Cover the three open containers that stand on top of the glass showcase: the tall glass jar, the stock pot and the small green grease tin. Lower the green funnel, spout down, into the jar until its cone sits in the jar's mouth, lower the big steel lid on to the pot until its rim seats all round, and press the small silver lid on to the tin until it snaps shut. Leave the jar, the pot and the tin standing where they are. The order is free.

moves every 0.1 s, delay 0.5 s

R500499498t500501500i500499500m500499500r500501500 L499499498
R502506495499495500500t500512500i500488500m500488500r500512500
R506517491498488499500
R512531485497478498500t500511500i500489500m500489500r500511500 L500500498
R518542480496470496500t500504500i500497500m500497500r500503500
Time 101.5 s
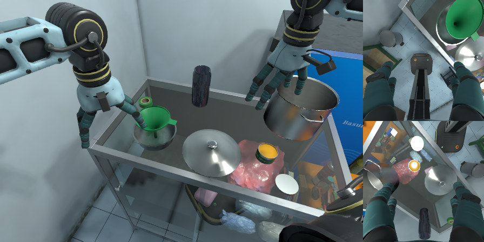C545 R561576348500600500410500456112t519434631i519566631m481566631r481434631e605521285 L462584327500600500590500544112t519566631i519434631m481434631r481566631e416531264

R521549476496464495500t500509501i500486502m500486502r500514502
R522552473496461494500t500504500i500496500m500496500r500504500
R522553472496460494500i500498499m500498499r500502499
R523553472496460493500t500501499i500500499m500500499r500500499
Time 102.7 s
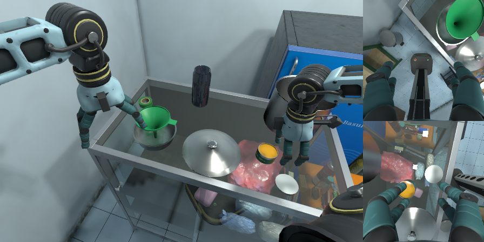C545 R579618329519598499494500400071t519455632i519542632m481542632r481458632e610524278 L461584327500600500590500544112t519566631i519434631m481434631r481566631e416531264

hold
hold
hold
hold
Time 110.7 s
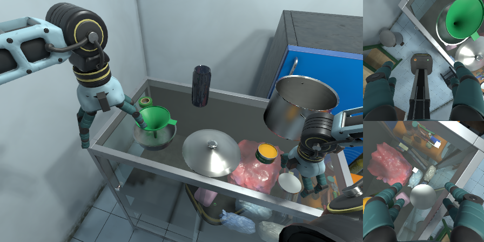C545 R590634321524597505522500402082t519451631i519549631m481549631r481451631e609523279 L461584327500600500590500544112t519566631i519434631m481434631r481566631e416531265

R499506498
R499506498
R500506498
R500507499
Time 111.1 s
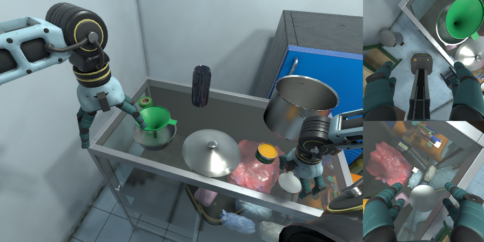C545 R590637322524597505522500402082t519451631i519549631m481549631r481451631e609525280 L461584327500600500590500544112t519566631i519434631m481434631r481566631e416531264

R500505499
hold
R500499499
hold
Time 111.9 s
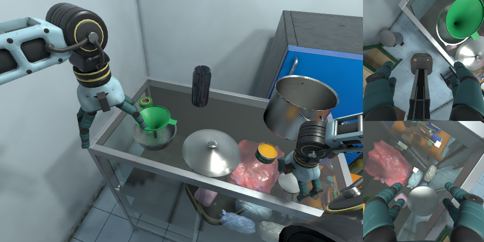C545 R590640322523597505522500402082t519451631i519549631m481549631r481451631e610528282 L461584327500600500590500544112t519566631i519434631m481434631r481566631e416531265

Rm500484500r500516500
Rm500483501r500518501
Rm500483500r500518500
R500500499m500484499r500517499
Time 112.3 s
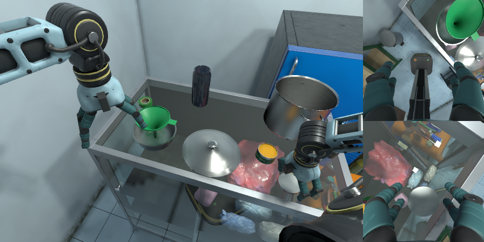C545 R590640321524597505522500402082t519451631i519549631m481549631r481451631e610528282 L461584327500600500590500544112t519566631i519434631m481434631r481566631e416531264

Rm500483499r500517499
hold
hold
Rm500483498
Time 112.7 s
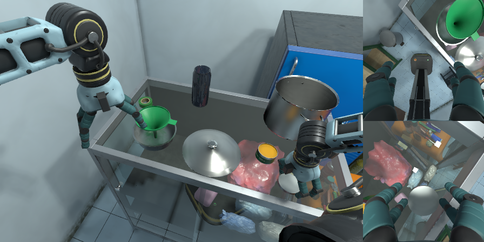C545 R590639322523597505522500402082t519451631i519549631m481540632r481460632e610528282 L462584327500600500590500544112t519566631i519434631m481434631r481566631e416531265

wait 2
R505491503
R510482509500499499500
R516474519501495496500
R518472528502491493500
R512472538504487490500
R501474543504484489500
R483479541505483488500
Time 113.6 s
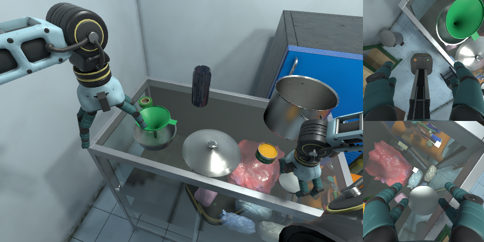C545 R591637323524597505522500402082t519451631i519549631m481540632r481460632e609526280 L462584327500600500590500544112t519566631i519434631m481434631r481566631e416531265

R468485534506483488500
R456492523507484489500
R452497513507485490500
R458502506506489493500
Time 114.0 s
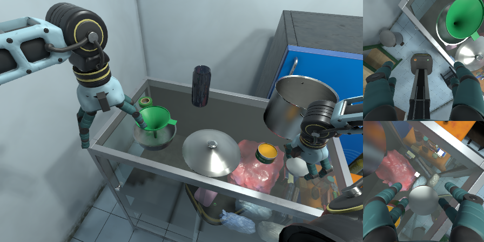C545 R595627337533593513537500407082t519451631i519549631m481539632r481460632e609524281 L461584327500600500590500544112t519566631i519434631m481434631r481566631e416531265

R466505501504494496500
R480505499
hold
hold
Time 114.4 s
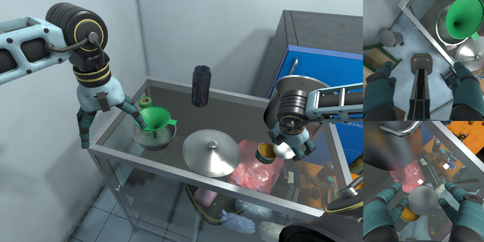C545 R584624345541588524553499415082t519451631i519549631m481539632r481460632e610535288 L461584327500600500590500544112t519566631i519434631m481434631r481566631e416531264

hold
hold
R499501499501499500500
R500504500501499501500
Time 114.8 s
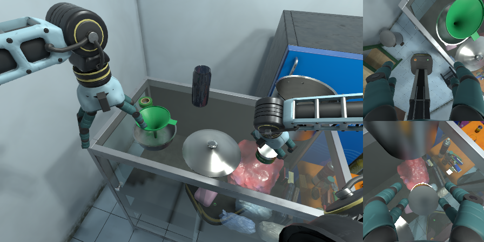C545 R575626346542586529557500418082t519451631i519549631m481539632r481460632e610546292 L462584327500600500590500544112t519566631i519434631m481434631r481566631e416531264

R500506500
R500507499
R501505500
R503502501
R505500502
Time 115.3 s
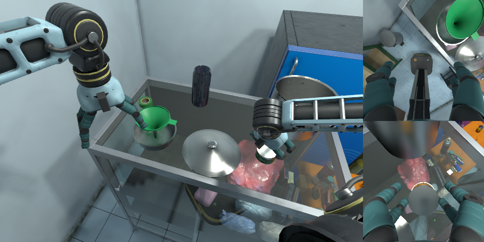C545 R575626346542586530558501418082t519451631i519549631m481539632r481460632e610546293 L462584327500600500590500544112t519566631i519434631m481434631r481566631e416531264

R506499502
R505501502497500504500
R505502502494500508500
R504503502491500512500
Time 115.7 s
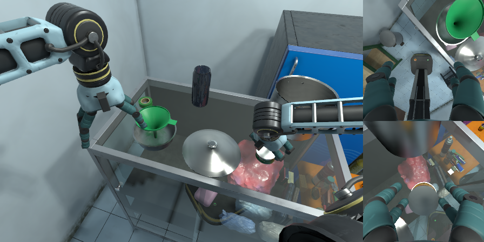C545 R575628347541586530558501418082t519451631i519549631m481539632r481460632e610547293 L462584327500600500590500544112t519566631i519434631m481434631r481566631e416531264

R504504502491500513500
R504504502491500514500
R504504502491500514500
R502504501493500511500
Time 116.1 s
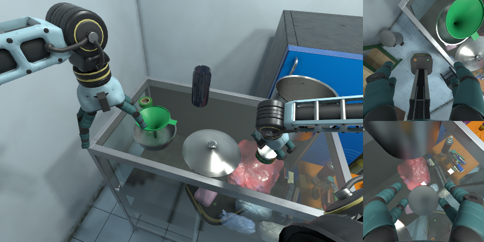C545 R577629348536589527558501418082t519451631i519549631m481539632r481460632e610544292 L462584327500600500590500544112t519566631i519434631m481434631r481566631e416531264

R501503500
hold
hold
R499500498m500494500r500506500
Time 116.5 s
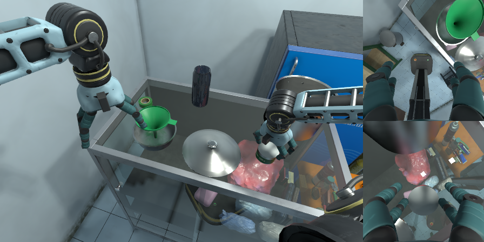C545 R579632349521596516557501418082t519451631i519549631m481539632r481460632e610539290 L462584327500600500590500544112t519566631i519434631m481434631r481566631e416531264

R499500498500500500500m500514499r500488499
Rm500518498r500484498
Rm500518497r500482497
Rm500509499r500492499
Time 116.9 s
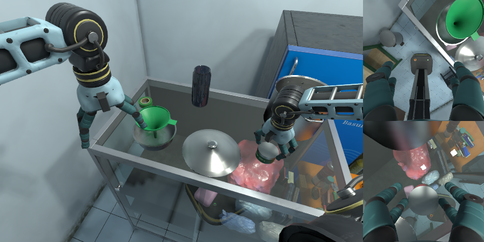C545 R579632349518597514557501418082t519451631i519549631m481540632r481460632e610539290 L461584327500600500590500544112t519566631i519434631m481434631r481566631e416531264

Rm500499500r500501500
Rm500494501r500506501
Rm500494501
hold
hold
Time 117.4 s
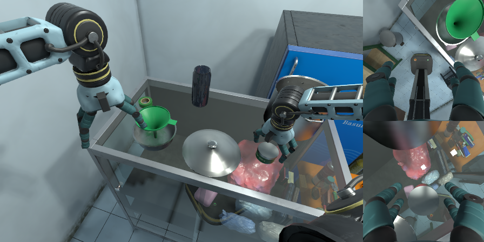C545 R578632349518597514557501418082t519451631i519549631m481555630r481445630e610539290 L461584327500600500590500544112t519566631i519434631m481434631r481566631e416531264

R500490499t500511500i500488500m500487500r500512500
R500481499
R499477498t500511500i500488500m500488500r500512500
R499480498t500511500i500488500m500488500r500512500
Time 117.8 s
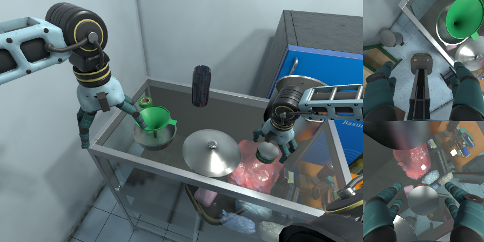C545 R578632349518597514557501418082t519451631i519549631m481551631r481449631e610539290 L461584327500600500590500544112t519566631i519434631m481434631r481566631e416531264

R499488498499500499500t500512500i500488500m500488500r500512500
Rt500512500i500488500m500488500r500512500
R499501499500501499500t500512500i500488500m500488500r500512500
R499505499500501499500t500506500i500495500m500490500r500511500
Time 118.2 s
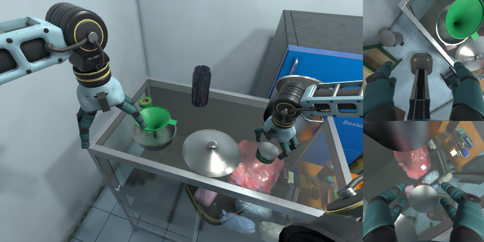C545 R578628349518597514557501418062t519461631i519539631m481540631r481459631e610536288 L461584327500600500590500544112t519566631i519434631m481434631r481566631e416531264

R499508498t500505500i500494500m500495500r500506500
R500509498i500498500m500499500r500501500
R500506498t500507498i500491498m500493498r500507498
Rt500501500i500498500m500498500r500502500
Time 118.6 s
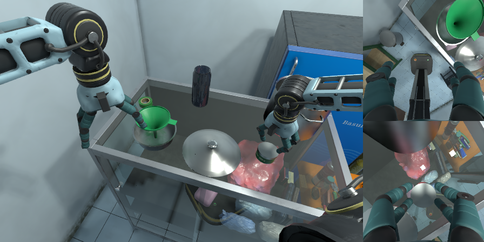C545 R578625349519597513557500418032t519477632i519524631m481526631r481474631e610535288 L461584327500600500590500544112t519566631i519434631m481434631r481566631e416531264

Rt500499500
hold
hold
R500500499i500501500
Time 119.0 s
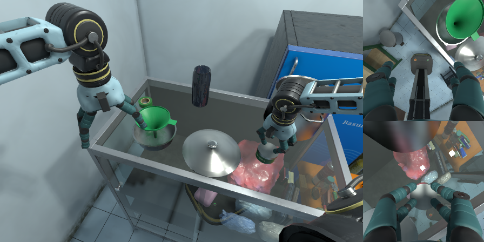C545 R578628349519597513557500418024t519481631i519521631m481522631r481479631e610538289 L461584327500600500590500544112t519566631i519434631m481434631r481566631e416531264

R500502499501500499500
R500504499
R500505498
R500506498
R499506498
R499508498
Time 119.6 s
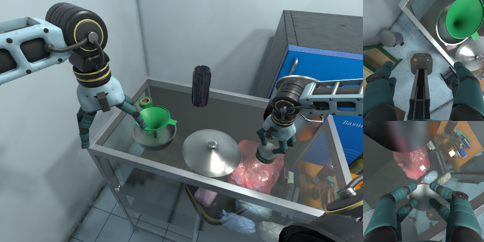C545 R578629349520597513557500418024t519480631i519520631m481520631r481480631e610538290 L461584327500600500590500544112t519566631i519434631m481434631r481566631e416531264

R500509498
R500510498
R500512498r500499501
R500500500m500500501
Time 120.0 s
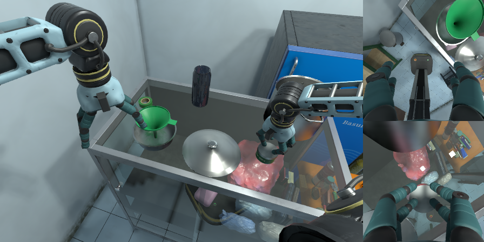C545 R579630350520597514557500418024t519480631i519520631m481520631r481480631e610539290 L462584327500600500590500544112t519566631i519434631m481434631r481566631e416531265

R500500499
Rm500500502
hold
Rm500499501r500498501
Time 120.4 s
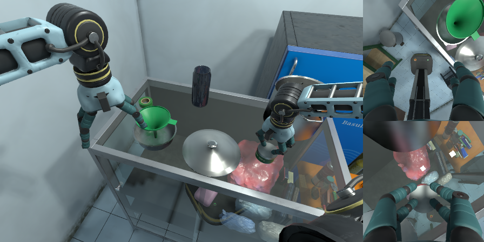C545 R579630350520597514557500418024t519480631i519520631m481520630r481480630e610540291 L462584327500600500590500544112t519566631i519434631m481434631r481566631e417531266

Rr500498501
R496500499t500492500i500508500m500508501r500489501
R486496499t500481500i500519500m500522500r500476500
R473492500501496499500m500525499r500473499
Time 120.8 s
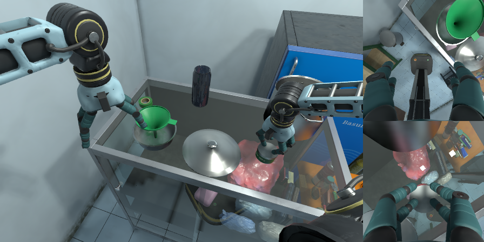C545 R579630350520597513557500418024t519480631i519520631m481521631r481481631e610539290 L462584327500600500590500544112t519566631i519434631m481434631r481566631e417531265

R460486502503486497500m500521499r500478498
R450482502505476495500m500506499r500495499
R444480502507467494500m500498500r500503500
R442481503509463494500r500506501
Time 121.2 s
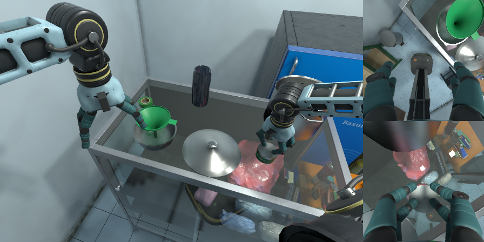C545 R578630350520597514557500418031t519476631i519523631m481522632r481477632e610540291 L462584327500600500590500544112t519566631i519434631m481434631r481566631e416531265

R441483503510460495500r500505500
R440486504510460496500
R441489504510461497500
R445493503510465498500
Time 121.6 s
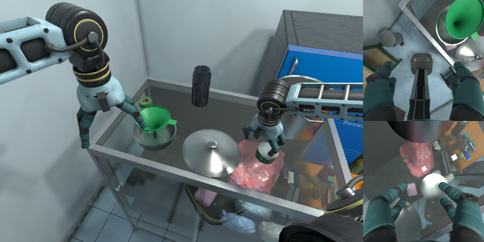C545 R564625350521596520571500429061t519461631i519538631m481543631r481455631e610552294 L461584327500600500590500544112t519566631i519434631m481434631r481566631e416531264

R454499502507475499500
R465502501505485500500
R480503500
R491501499
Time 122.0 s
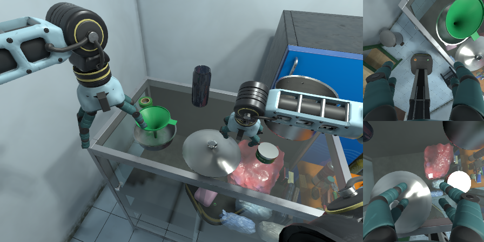C545 R544620353513592538595500468062t519461631i519539631m481540631r481461631e605571298 L462584327500600500590500544112t519566631i519434631m481434631r481566631e416531264

hold
R499500498500500500500
hold
hold
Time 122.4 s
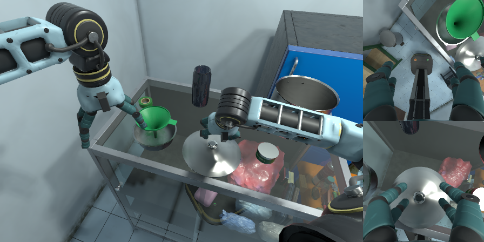C545 R529620355502588547600500496062t519461631i519539631m481540631r481461631e599579301 L462584327500600500590500544112t519566631i519434631m481434631r481566631e417531264

R501511500
R501522501499501500500
R502529500
R501527499
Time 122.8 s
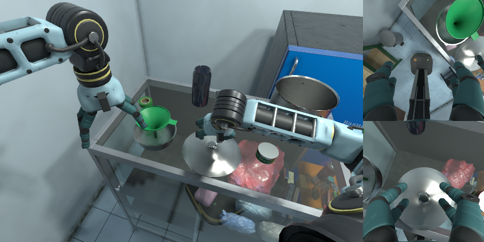C545 R528620355502588548600500497062t519461631i519539631m481540631r481461631e598580301 L462584327500600500590500544112t519566631i519434631m481434631r481566631e416531264

R500518498
hold
hold
hold
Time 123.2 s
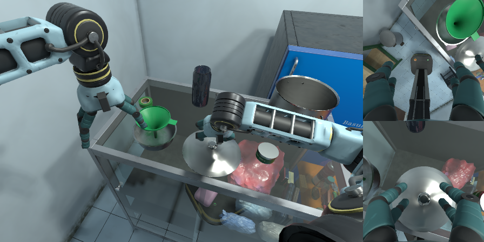C545 R528626355502588547600500496062t519461631i519539631m481540631r481461631e598581301 L462584327500600500590500544112t519566631i519434631m481434631r481566631e416531264

Rm500492500r500508500
Rm500487501r500511501
Rm500485499r500514500
Rm500485499r500513500
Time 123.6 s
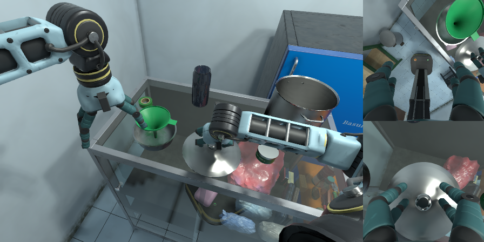C545 R528631355502588547600500496062t519461631i519539631m481540631r481461631e598583300 L462584327500600500590500544112t519566631i519434631m481434631r481566631e416531264

Rm500485498r500513499
Rm500487498r500513498
Rm500487497r500514497
Rm500485496r500515496
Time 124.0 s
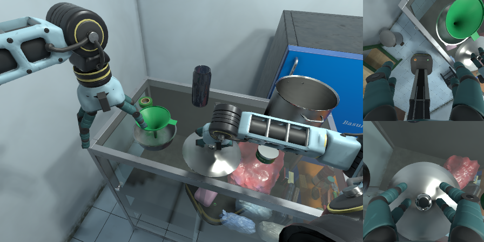C545 R528631355502588547600500496062t519461631i519539631m481530632r481470631e598583300 L462584327500600500590500544112t519566631i519434631m481434631r481566631e416531264

hold
Rr500514496
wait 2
R503486500
R507472502
R513455505500502500500
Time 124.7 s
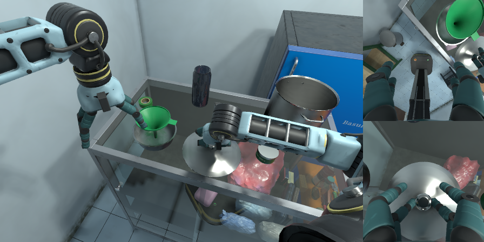C545 R528631355502588547600500496062t519461631i519539631m481521632r481478632e598583300 L462584327500600500590500544112t519566631i519434631m481434631r481566631e416531264

R518445506500504500500
R524440509500506500500
R529439511500507500500
R535442514500508500500
R541446515500508500500
R546451518500508500500
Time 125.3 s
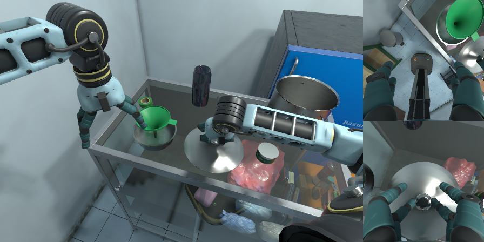C545 R532618357503588547600500494062t519461631i519539631m481521632r481478632e601576300 L462584327500600500590500544112t519566631i519434631m481434631r481566631e416531264

R550456519500508500500
R553462520500508500500
R556467521500507500500
R558473522500507500500
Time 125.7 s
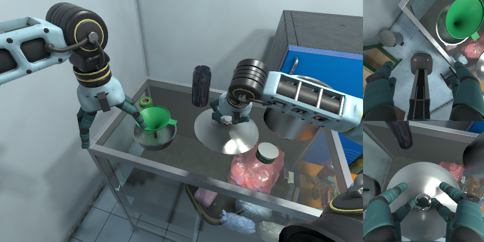C545 R542601361506588546599500486062t519461631i519539631m481521632r481478632e606564299 L462584327500600500590500544112t519566631i519434631m481434631r481566631e416531264

R560478523501508499500
R561484524501508499500
R562488524501508499500
R563494524500507500500
